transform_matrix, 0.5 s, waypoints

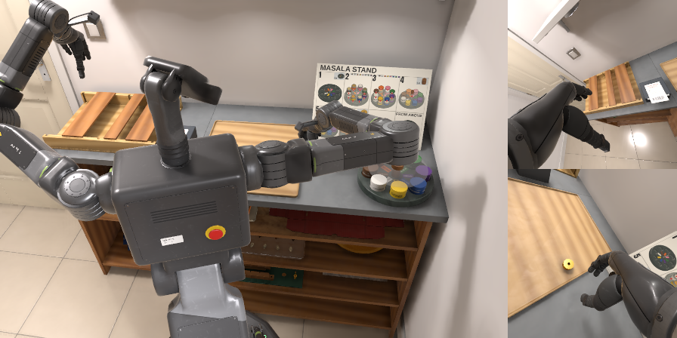R 387 -441 93, -3 -1 -100, 98 20 -3, 46, tips 15 16 125, 24 78 125, 6 77 125, -10 40 66, -21 39 60. L 493 242 466, 1 0 -100, -100 2 -1, 96, tips 15 12 123, 21 -106 124, 4 -106 125, -13 -107 122, -28 -104 102. Base. Camera -759 -54 1053, 74 -12 -66, -20 -98 -5
right matrix: -0.200 0.979 -0.027 0.387 0.980 0.200 -0.006 -0.441 0.000 -0.027 -1.000 0.093; gripper: 0.046; thumb: 0.015 0.016 0.125; index: 0.024 0.078 0.125; middle: 0.006 0.077 0.125; ring: -0.010 0.040 0.066; little: -0.021 0.039 0.060
left matrix: -0.020 -1.000 0.005 0.493 -1.000 0.020 0.000 0.242 0.000 -0.005 -1.000 0.466; gripper: 0.096; thumb: 0.015 0.012 0.123; index: 0.021 -0.106 0.124; middle: 0.004 -0.106 0.125; ring: -0.013 -0.107 0.122; little: -0.028 -0.104 0.102
base: 0.000 0.000 0.000

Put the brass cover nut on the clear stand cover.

right matrix: -0.327 0.945 -0.025 0.421 0.945 0.327 -0.009 -0.380 0.000 -0.026 -1.000 0.050; index: 0.024 0.078 0.126; ring: -0.010 0.040 0.065; little: -0.021 0.039 0.059
left matrix: -0.020 -1.000 0.005 0.494 -1.000 0.020 -0.001 0.242 0.000 -0.005 -1.000 0.465
